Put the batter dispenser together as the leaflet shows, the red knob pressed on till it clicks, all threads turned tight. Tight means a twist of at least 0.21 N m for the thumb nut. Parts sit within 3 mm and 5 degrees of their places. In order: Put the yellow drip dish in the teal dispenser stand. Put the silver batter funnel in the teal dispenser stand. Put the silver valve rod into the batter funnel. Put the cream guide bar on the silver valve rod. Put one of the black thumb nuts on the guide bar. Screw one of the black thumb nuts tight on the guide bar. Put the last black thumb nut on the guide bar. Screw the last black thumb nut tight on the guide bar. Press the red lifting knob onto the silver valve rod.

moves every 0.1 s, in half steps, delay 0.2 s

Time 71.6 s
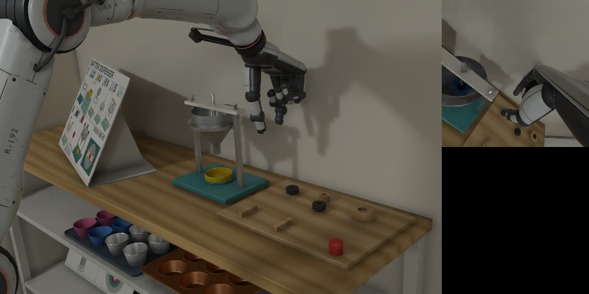C518 R523590543500600500565500576026t521533677i521600678m509562606r486557594l470555584e440510436

R541580468500496500500
R532566472500496500500
R522546480
R513526487
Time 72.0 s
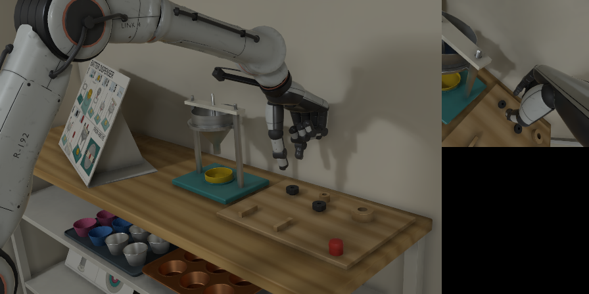C518 R532608537500600499562501579026t521533677i521600678m509562606r486557594l470555584e446513437

R505512493
R500504497
hold
hold
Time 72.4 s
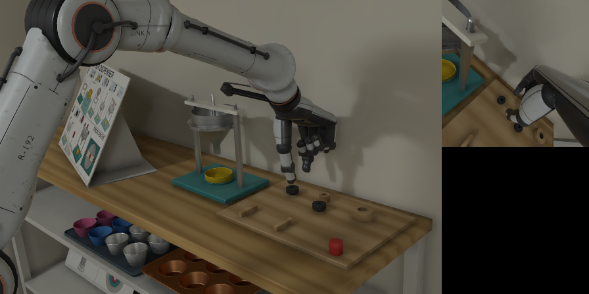C518 R534612535500600500562500579026t521533677i521600678m509562606r486557594l470555584e448514437

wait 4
R495504504
R490512510
R486524518
R486530521
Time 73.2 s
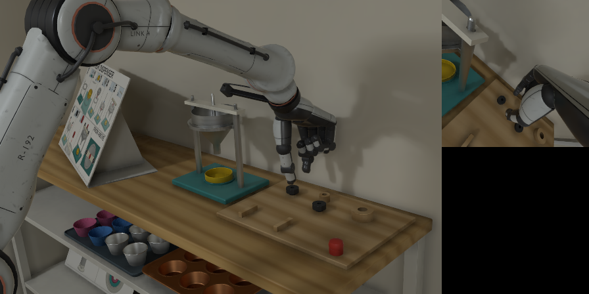C518 R533613536500600500562500579026t521533677i521600678m509562606r486557594l470555584e448515438

R490536516502500499500
R492534509
R496524501
R499514498
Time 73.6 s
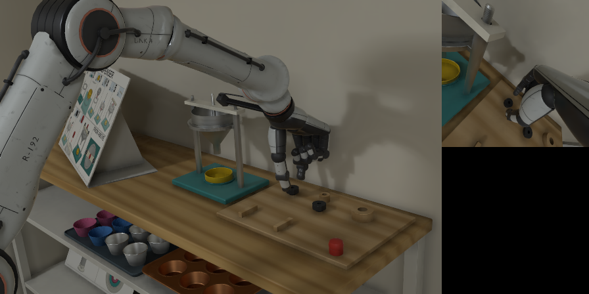C518 R531621540500600500562500579026t521533677i521600678m509562606r486557594l470555584e449517441

hold
hold
R498498497
hold
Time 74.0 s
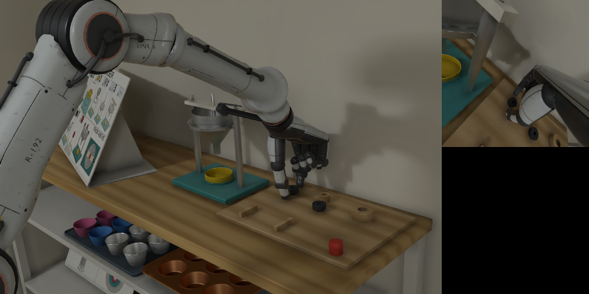C518 R531623541500600500562500579026t521533677i521600678m509562606r486557594l470555584e449518442

Rt500503500i500497500
Rt500505500i500495500
Rt500505500i500495500
Rt500505500i500495500
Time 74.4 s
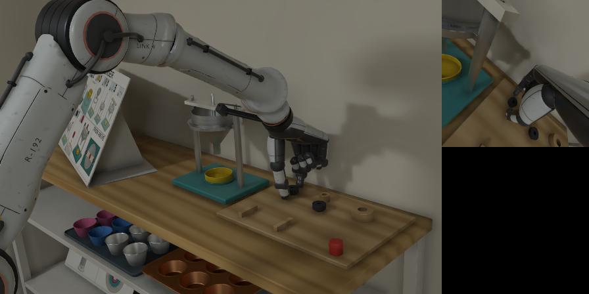C518 R530623541500600500562500579024t521535677i521598678m509562606r486557594l470555584e449518442

Rt500505500i500495500
Rt500505500i500495500
Rt500505500i500494500
Rt500505500i500494500
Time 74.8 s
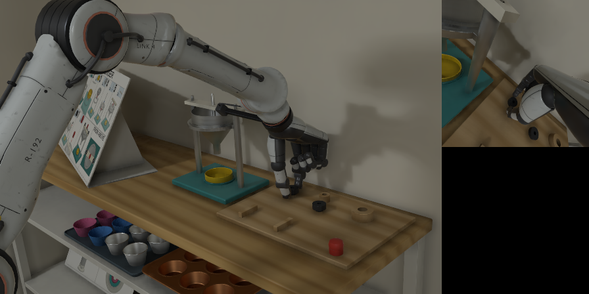C518 R530623541500600500562500579016t521540677i522593678m509562606r486557594l470555584e449518442

Rt501505498i501495498m500500499r500500499l500500499
Rt501511497i502490497m500499495r500500496l500500497
Rt501515495i502485495l501500496
Ri502486496m500500495r500500496l501501496
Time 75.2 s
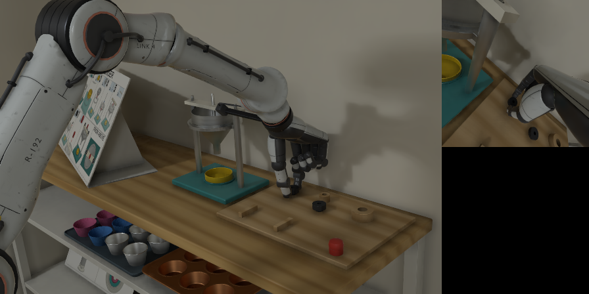C518 R530624541500600500562500579012t521542677i522589678m509562604r486557593l470556583e449518442

Rt501515496i502485496m500500495r500500496l501501496
Rr499500496l501501497
Rm500500496r499501496l500501497
R499496498m500500496r500501496l500501497
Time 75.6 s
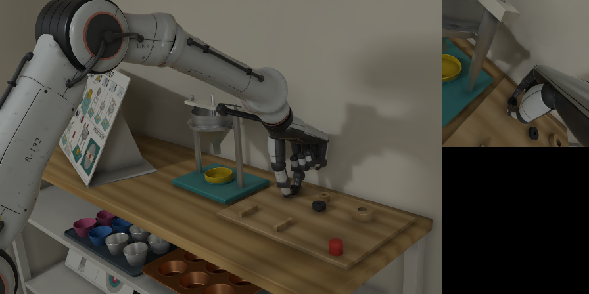C518 R531624541500600500562500579011t522543676i522589678m509562597r486557587l470557578e449518442

R499486498
R499472498m500500496r500501496l500501497
R493448498
R483428498m500501497r499502498l500501498
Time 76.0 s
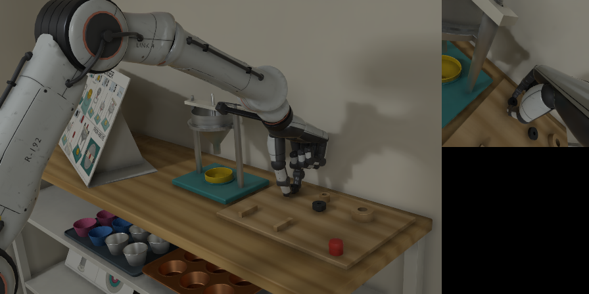C518 R531622541500600500562500579011t522543676i522589678m510562594r486557583l470558575e449518442

R469408499
R459402499m499502498r499502499l500501499
R452398500
R448398503r500502499
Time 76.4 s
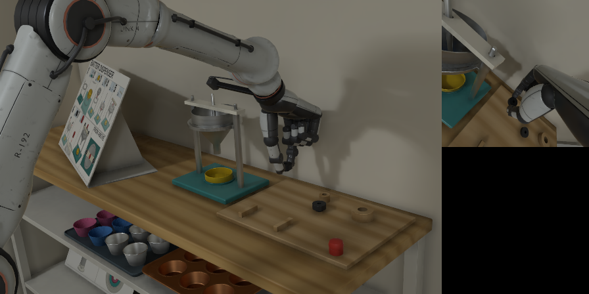C518 R525603541501600501562499579011t522543676i522589678m509563590r486559581l469559573e442511436

R448398503498498501500
R448398503
R450402501
R450410501
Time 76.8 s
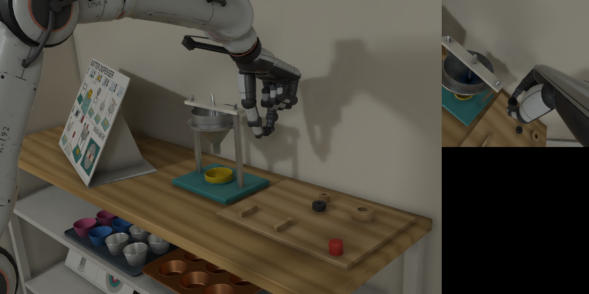C518 R514582542501600501561499579012t522543676i522589678m509564589r486561580l469560572e434505431

R458434505
R468460508
R479482506
R488494502
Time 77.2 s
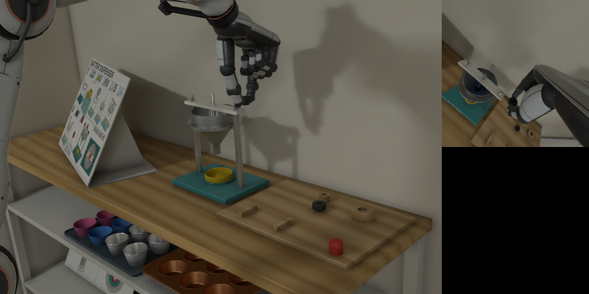C518 R506568543501600501561499579012t522543676i522589678m509564589r486561580l469560572e430503428

R494500499
R497500500
hold
hold
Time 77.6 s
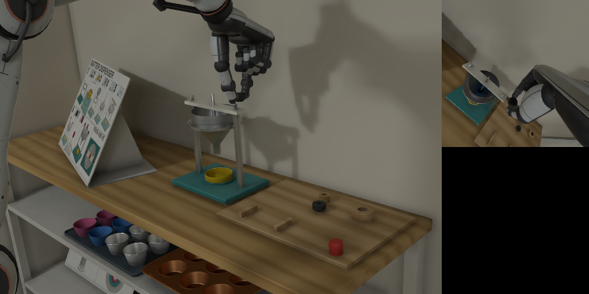C518 R504567544501600500561500579012t522543676i522589678m509564589r486561580l469560572e429503429

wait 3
R497498502
R495500509
R491504520
R488506527
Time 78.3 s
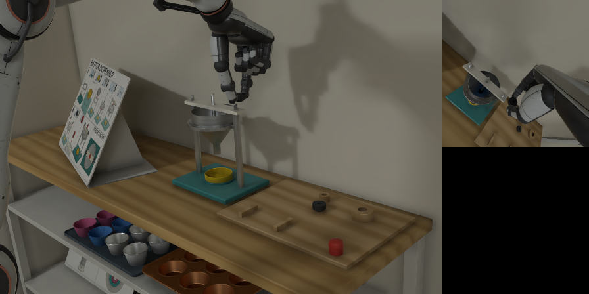C518 R504567545500600500561500579012t522543676i522589678m509564589r486561580l469560572e429503429

R488508527
R492506522
R494506512
R498504504
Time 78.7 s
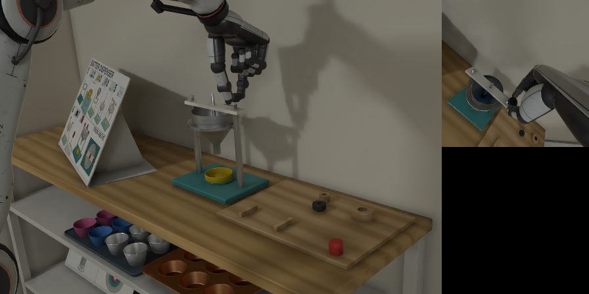C518 R501570552500600500561500579012t522543676i522589678m509564589r486561580l469560572e431506434

hold
hold
hold
hold
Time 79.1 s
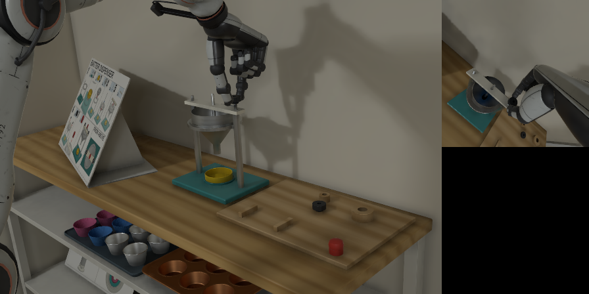C518 R501570553501600500561500579012t522543676i522589678m509564589r486561580l469560572e431506435

R498500497
R498502497
R498504497
R499504498
R498504497
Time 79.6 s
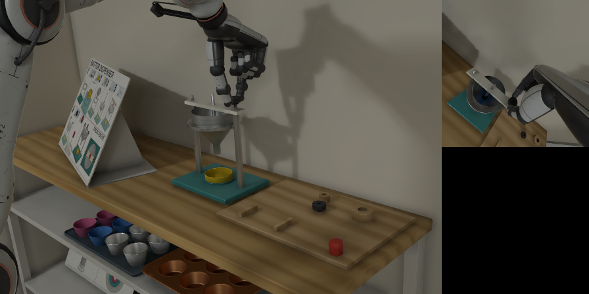C518 R501571553501600500561500579012t522543676i522589678m509564589r486561580l469560572e431506434

hold
R498498497
R498500497
Rt500510498i501489497
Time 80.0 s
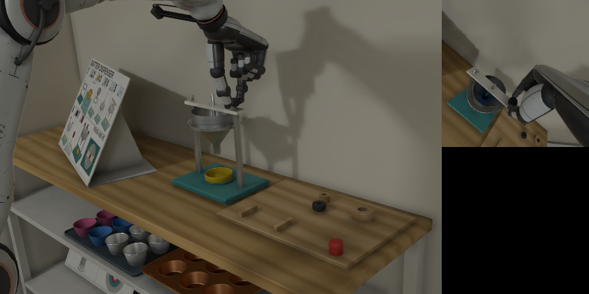C518 R501572553501600500561500579012t522544676i522589678m509564589r486561580l469560572e431506434

R500500497t500506499i501493498
R500500497
R499502496m500499501l501499501
R498500497
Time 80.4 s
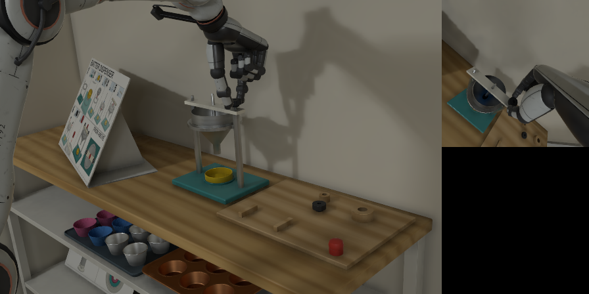C518 R501573553501600500561500579013t521543677i522589678m509564589r486561580l469560572e431506435

hold
Ri501491498
Ri501492498
Rt501514496i502486496m500500501r500500501l500500501
Rt500501499i500499499m500500503r500499502l500499502
Rt500495500i501505500m500500504r500499503l501499503
Rt495496500i505504500m500500504r500499503l501499503
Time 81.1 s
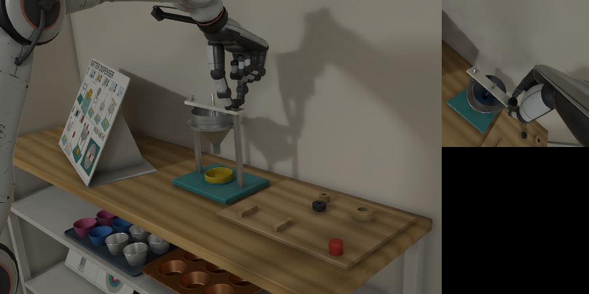C518 R501573553501600500561500579011t521544676i522589678m509563590r486561581l469559573e431506435

Rt488500500i512500500m500500503r500500503
Rt482506500i516494500m500500503r500500502l500500502
Rt484509500i514491500r500500502
Rt493510500i506491499m500500502l501500502
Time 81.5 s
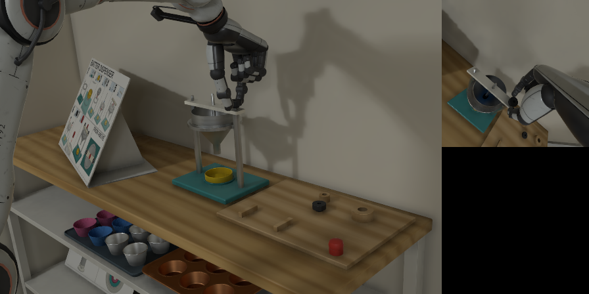C518 R501573553501600500561500579016t512541676i532592678m509563595r486560585l469558577e431506435

Rt505512500i498488498r500500501
Rt512515499i493485497m500500501r500500501
Rt514509500i494489498m500500501l500500501
Ri494491497r500499501
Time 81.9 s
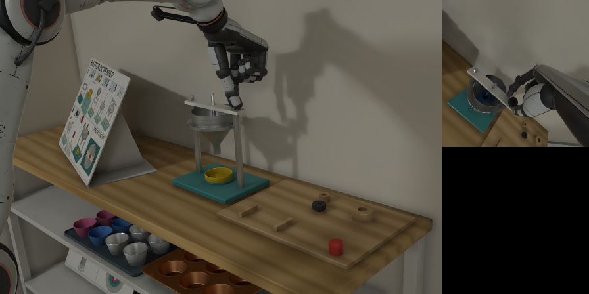C518 R501573553501600500561500579000t502552677i539580677m509563597r486560587l470558579e431506435

Rt513509499i494492496m500500501
Rt514510497i494492495
Rt514510496i493491495m500500501
Rt515511496i493490496
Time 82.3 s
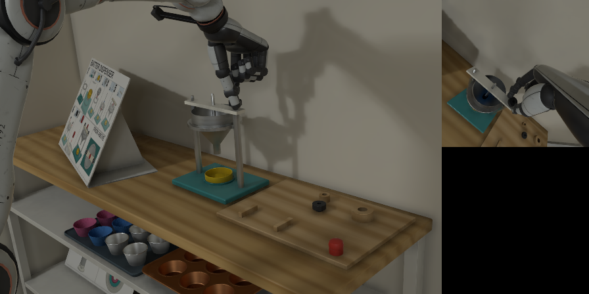C518 R501573553501600500561500579002t507549678i536582678m509563598r486559588l469557579e431506435

Rt514512496i493489496r500500501l501500501
Rt513514496i494488496
Rt511515495i495487495
Rt504498500i496503500
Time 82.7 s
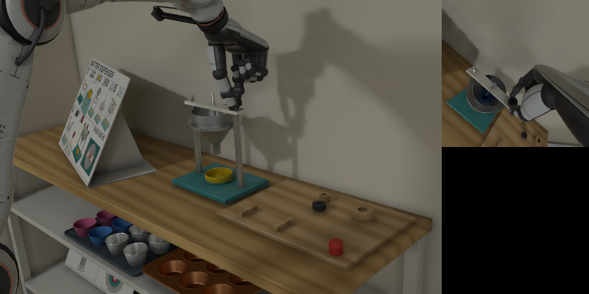C518 R501573553501600500561500579008t516545677i527587678m509563599r486559588l470557580e431506435

Rt501496500i498504500
Rt501494500i500506500
Rt498496500i502504500
Rt491499500i509501500
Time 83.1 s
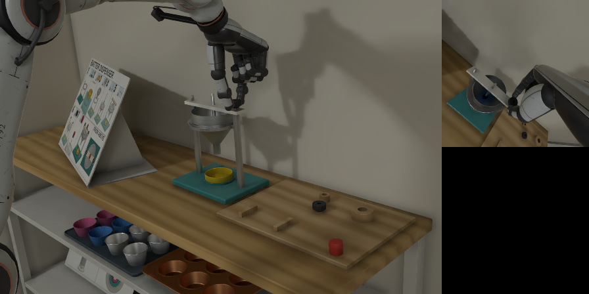C518 R501573553501600500561500579014t520542677i522591678m509563599r486559589l470557580e431506435

Rt484505500i515496500
Rt482509500i516491500
Rt489510500i510491500
Rt500512499i501490499
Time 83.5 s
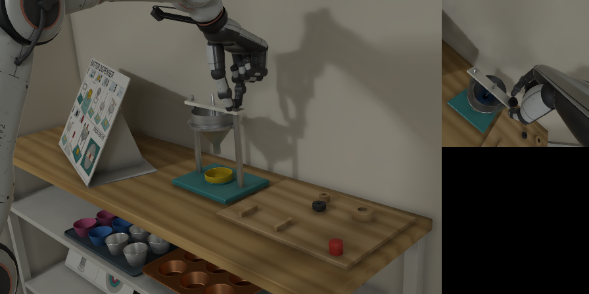C518 R501573553501600500561500579014t507541677i535591678m509563599r486559589l470557580e431506435

Rt510514499i494487497
Rt512514498i492485496
Rt513508499i495491497
Rt513507499i495491497
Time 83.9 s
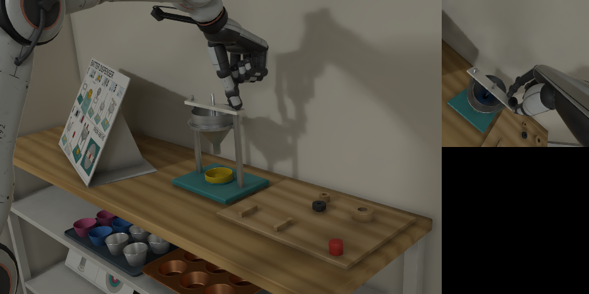C518 R501573553501600500561500579000t503553677i539580678m509563599r486559589l470557580e431506435

Rt514508498i494492496
Rt515509497i493492495
Rt515510497i492491495
Rt515511496i492490495
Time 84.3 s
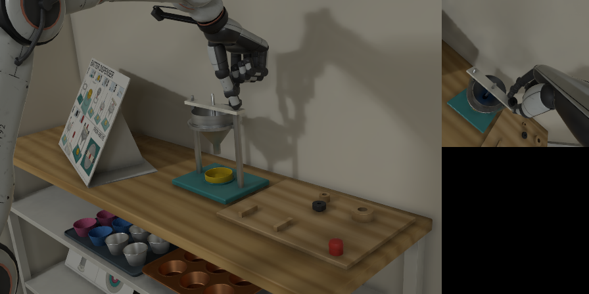C518 R501573553501600500561500579002t507549677i536582678m509563599r486559589l470557580e431506435

Rt515513496i493488496
Rt514515496i495486496
Ri498486496
Rt503498500i498502500
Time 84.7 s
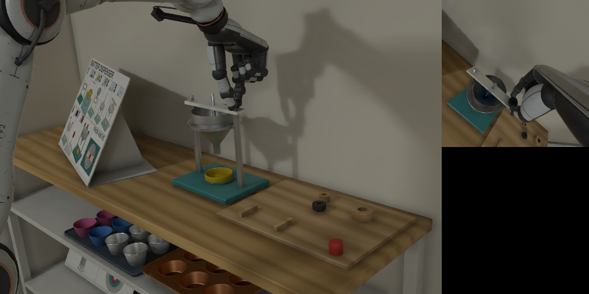C518 R501573553501600500561500579010t514544677i526588678m509563599r486559589l470557580e431506435

Rt500495500i500505500
Rt499495499
Rt493498500i506502500
Rt486502500i513498500
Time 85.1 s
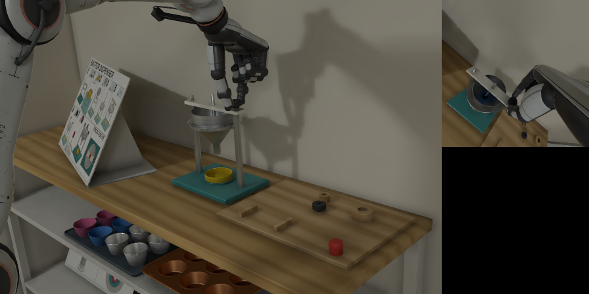C518 R501573553501600500561500579016t521541677i522592679m509563599r486559589l470557580e431506435

Rt482508500i517493500
Rt485510499i513491499
Rt495511500i504490499
Rt506513499i496488497
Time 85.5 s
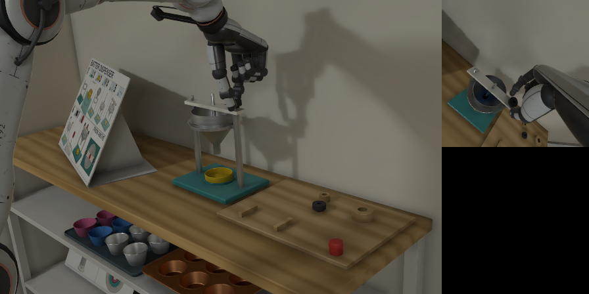C518 R501573553501600500561500579011t504544677i539589679m509563599r486559589l470557580e431506435

Rt513515498i493485496
Rt514509499i494491497
hold
Rt514508499i494492497
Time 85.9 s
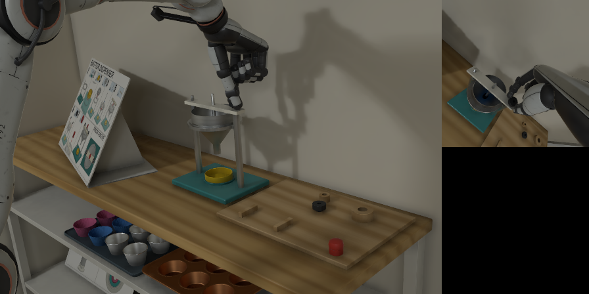C518 R501573553501600500561500579000t503553677i539579677m509563599r486559589l470557580e431506435

Rt514509497i494491496
R498498497t514510497i493491496
Rt514511496i492490495
Rt514513496i493489496
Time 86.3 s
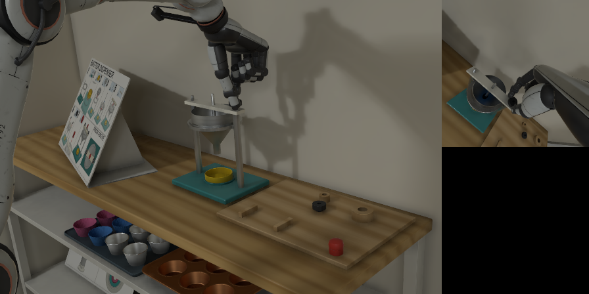C518 R501573553501600500561500579004t509548677i534583678m509563599r486559589l470557580e431506435

Rt513514495i494488495
Rt512515495
Rt504498500i496502500
Rt502495500i499505500
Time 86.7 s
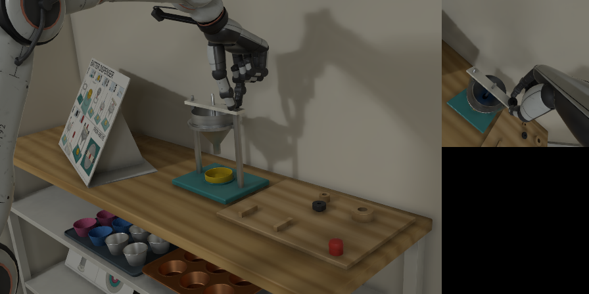C518 R501573553501600500561499579009t518545677i524588678m509563599r486559589l470557580e431506434

Rt501494500i500506500
Rt496496500i503504500
Rt489500500i510500500
Rt483506500i516494500
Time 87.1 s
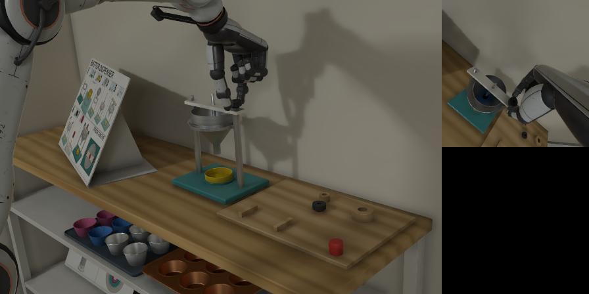C518 R501573553501600500561500579018t521539677i523593678m509563599r486559589l470557580e431506434

Rt484510500i516491500
Rt491510500i508491500
Rt502512499i499489498
Rt510514498i493486496
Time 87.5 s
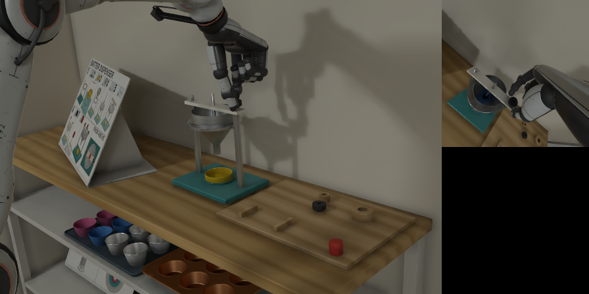C518 R501573553501600500561500579008t501546677i541587678m509563599r486559589l470557580e431506435

Rt512514498i492486496
Rt513508500i494491498
Rt513507499i494491497
Rt514508498i494491496
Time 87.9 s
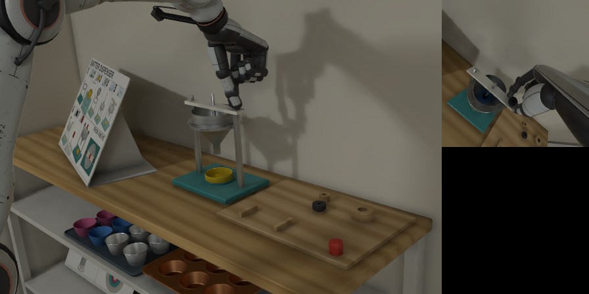C518 R501573553500600500561500579000t504553677i538580678m509563599r486559589l470557580e431506434

Rt515509497i494491495
Rt515511497i493490495
Rt516512496i493489495
Rt515513496i493488496
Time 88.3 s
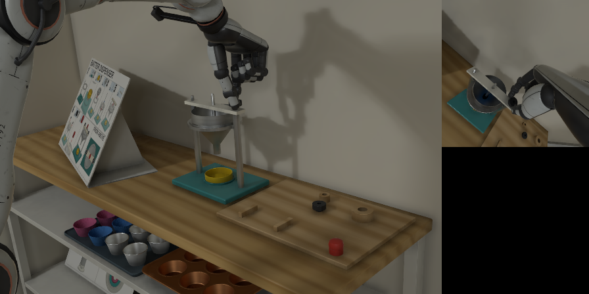C518 R501573553501600500561500579005t509548677i533584678m509563599r486559589l470557580e431506434

Rt514515495i495486495
Ri497485495
Rt501497500i498503500
Rt498494500i499506500
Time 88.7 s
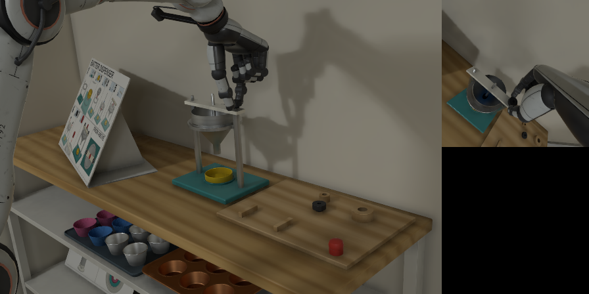C518 R502573553501600500561500579010t521544677i523589678m509563599r486559589l470557580e431506434

Rt496495500i501505500
Rt491498500i507502500
Rt485504500i515497500
Rt482508500i517492500
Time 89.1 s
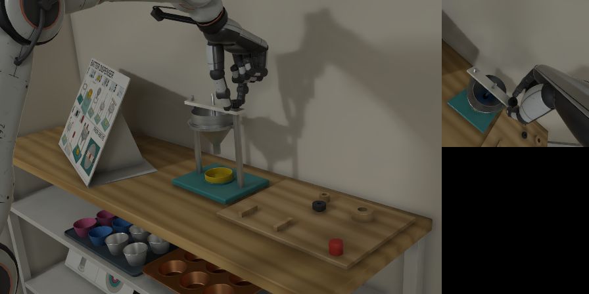C518 R501573553501600500561500579018t520539677i523594678m509563599r486559589l470557580e431506434

Rt488510500i512490500
Rt498511499i503490499
Rt508513499i495487497
Rt512514498i492485496
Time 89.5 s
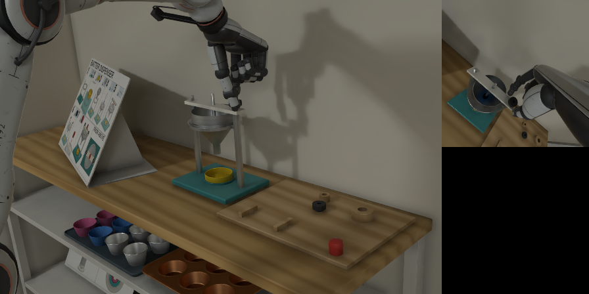C518 R501573553501600500561500579005t500548677i542585678m509563599r486559589l470557580e431506435

Rt513508499i494491497
hold
Rt513508499i494492496
Rt513509498i493492496
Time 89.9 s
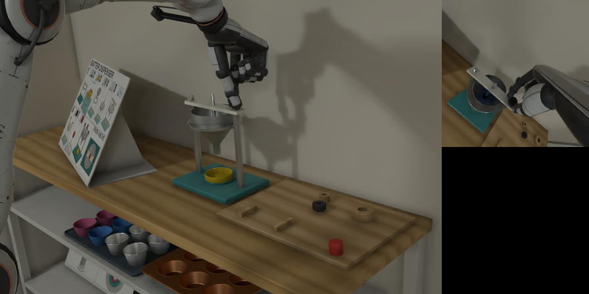C518 R501573553501600500561500579000t504552677i538579678m509563599r486559589l470557580e431506434

Rt514510497i492491496
Rt515511496i493490495
Rt515512495i494488495
Rt514514495i495487495
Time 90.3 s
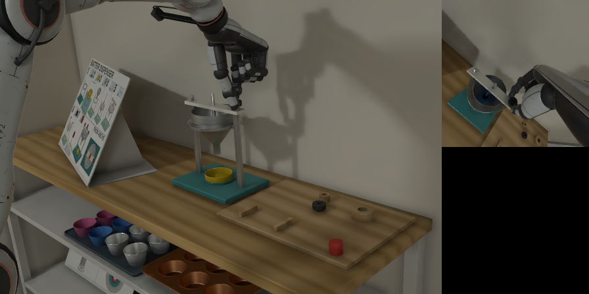C518 R501573553501600500561500579006t511547677i531585678m509563599r486559589l470557580e431506435

Ri496486496
Rt503498500i496503500
Rt501495500i498505500
Rt500494500i500505500
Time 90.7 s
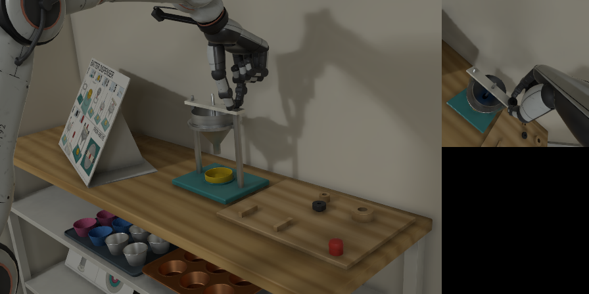C518 R501573553501600500561499579010t520544677i523589678m509563599r486559589l470557580e431506434

Rt496497500i505503500
Rt488501500i512499500
Rt482507500i516494500
Rt484510500i514491500
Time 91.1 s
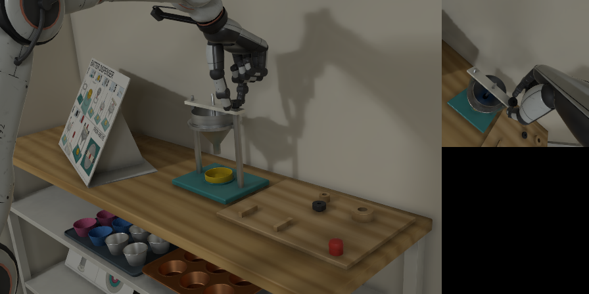C518 R501573553501600500561500579018t518539677i526594678m509563599r486559589l470557580e431506435

Rt493510500i506491500
Rt505512499i498488498
Rt512515499i493485496
Rt514509500i494489497
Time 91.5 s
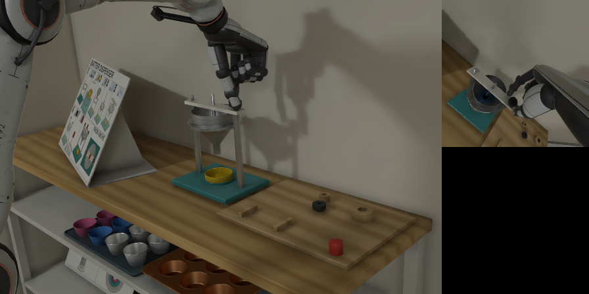C518 R501573553501600500561500579002t500550677i541583678m509563599r486559589l470557580e431506435

Rt513508499
Rt513508498i494491496
Rt514509497i493491495
Rt515510497i492491495
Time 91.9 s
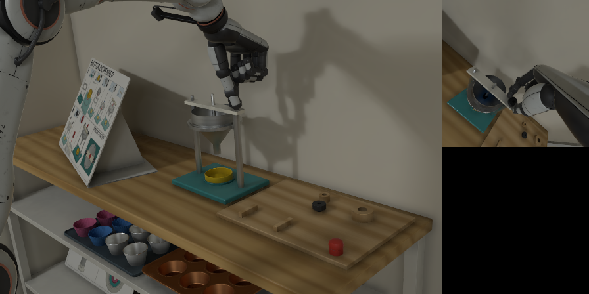C518 R501573553501600500561500579000t505551677i538581679m509563599r486559589l470557580e431506434

Rt515511496i492490495
Rt515513496i492488495
Rt514514495i494487495
Ri496486495
